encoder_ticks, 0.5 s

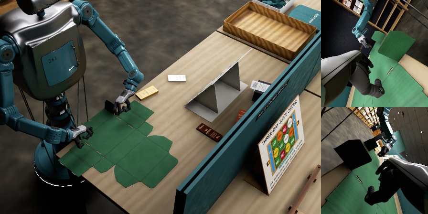R joints 12 22 -16 92 74 -67 -91, 425 -128 845, 31 28 -91, -6 96 27, 28, tips 16 17 106, 16 77 107, 6 44 74. L joints 18 31 -30 91 83 -57 -88, 430 125 844, 30 -28 -91, 5 96 -27, 27, tips 16 -18 106, 16 -76 108, 6 -44 74. Torso joints 382. Base. Camera 1401 -850 2300, -42 57 -71, 78 63 4
2188,2303,1864,3095,2893,1281,1017,28,16,17,106,16,77,107,6,44,74,2252,2403,1711,3082,2989,1404,1051,27,16,-18,106,16,-76,108,6,-44,74,382,0,0,2048

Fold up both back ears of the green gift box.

2425,2265,1828,2752,2861,1275,914,28,16,16,106,16,77,107,6,44,74,2463,2322,1686,2749,2968,1351,944,27,16,-17,106,15,-76,107,6,-44,74,382,0,0,2048
